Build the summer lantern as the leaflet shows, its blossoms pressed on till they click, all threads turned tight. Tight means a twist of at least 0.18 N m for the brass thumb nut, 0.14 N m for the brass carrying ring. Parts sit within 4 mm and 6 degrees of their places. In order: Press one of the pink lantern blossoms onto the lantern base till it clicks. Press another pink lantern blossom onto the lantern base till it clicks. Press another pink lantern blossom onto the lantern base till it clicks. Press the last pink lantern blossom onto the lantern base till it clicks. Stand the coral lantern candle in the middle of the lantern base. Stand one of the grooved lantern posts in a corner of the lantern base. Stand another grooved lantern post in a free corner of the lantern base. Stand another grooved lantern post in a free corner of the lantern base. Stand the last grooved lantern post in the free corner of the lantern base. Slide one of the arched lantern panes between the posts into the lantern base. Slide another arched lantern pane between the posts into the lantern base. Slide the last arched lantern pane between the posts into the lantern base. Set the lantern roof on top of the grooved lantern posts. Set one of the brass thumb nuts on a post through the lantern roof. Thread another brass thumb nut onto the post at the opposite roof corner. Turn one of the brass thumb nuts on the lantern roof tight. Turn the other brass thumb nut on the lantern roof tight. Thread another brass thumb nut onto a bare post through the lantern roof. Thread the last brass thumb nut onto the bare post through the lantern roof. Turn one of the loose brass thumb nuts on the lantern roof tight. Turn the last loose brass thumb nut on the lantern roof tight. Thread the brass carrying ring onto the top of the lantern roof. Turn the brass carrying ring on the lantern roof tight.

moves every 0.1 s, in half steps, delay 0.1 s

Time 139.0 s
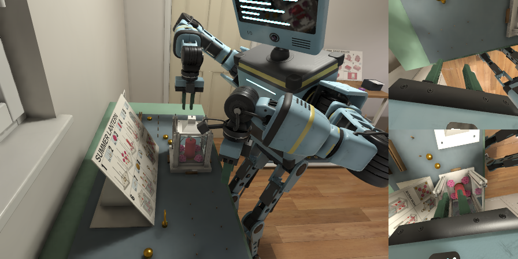C530 R498608475500600499599500512020e494539551 L532610372500600499537501593047e604569349

R417510558e497528560
R415508558e499526553
R415510560e501526549
R415508560e502526546
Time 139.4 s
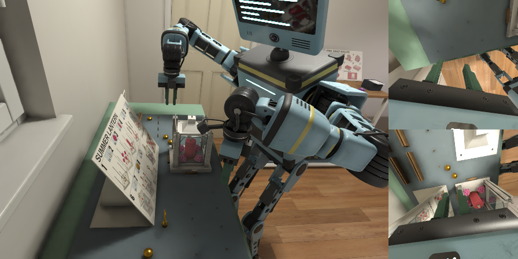C530 R482610486501600500599499512020e493544560 L532610372500600500537500593047e604570349

R417508558e502522536
R417510558
R415508558
R415510560
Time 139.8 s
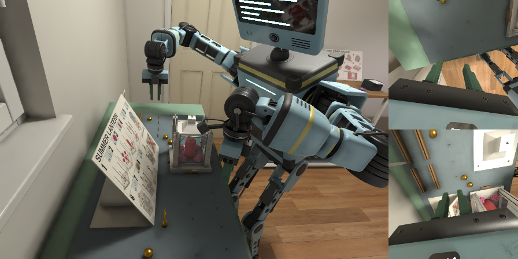C530 R463612499501600500599499512020e494549569 L532610372500600499537500593047e604569349

R417508558
R417510558e497514505
R415508558e496512499
R415508558e492512491
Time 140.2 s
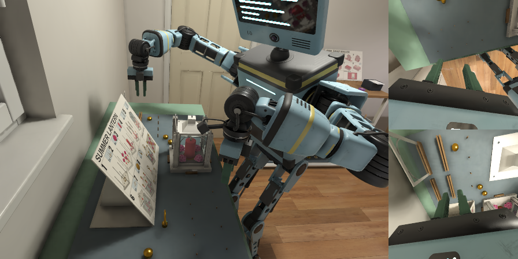C530 R445614512501600500599499512020e493554572 L532610372500600499537501593047e604569349

R417510558e489514486
R419508555e490514477
R426508552
R444506539
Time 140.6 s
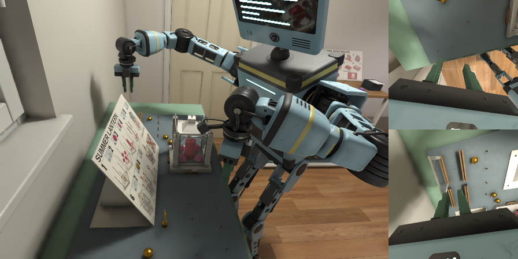C530 R427616525501600500599499511020e491557569 L532610372500600499537500593047e604569349

R463502523
R481502509
hold
R500500500
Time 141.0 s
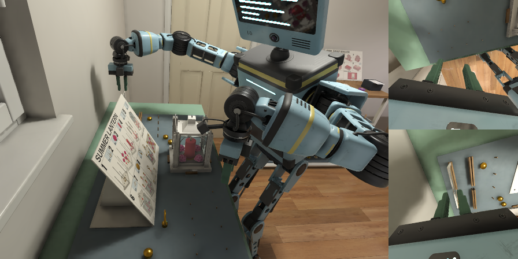C530 R420617530501600500599499512020e489560564 L532610372500600499537500593047e604569349

hold
R500504500
R502518498500502502500
R502534498
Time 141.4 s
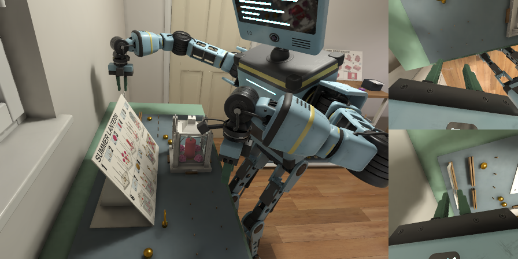C530 R420618530500600500599500511020e489560564 L532610372500600499537500593047e604569349

R500550498
R500560498
R500564500
R500560500
